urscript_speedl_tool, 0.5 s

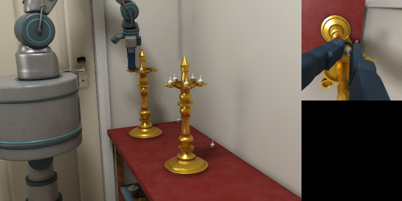R -92 200 1572, -2 97 22, -8 -22 97, 15. Base. Camera 520, -1 22 97, 100 3 0

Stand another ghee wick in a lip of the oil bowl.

speedl(in_tool([0.000, 0.003, -0.008, 0.00, 0.00, 0.00]), a=5)
rq_move(171)
set_base([0.000, 0.000, 0.000])
